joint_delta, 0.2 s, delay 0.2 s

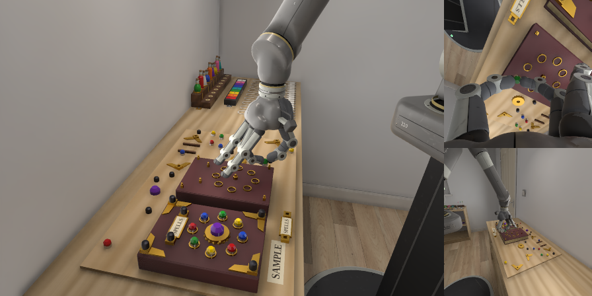R joints -1 28 -27 130 18 32 -59, 428 -161 104, 0 0 -100, 100 6 0, 8, tips 0 -18 158, 30 113 167, 0 13 160, -30 113 167. Torso joints 799. Base. Camera 707 467 502, -22 -85 -47, -97 24 3

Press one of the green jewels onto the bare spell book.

R465551426448566556728492t500512493i500502498m500482489r500502499 B500500500
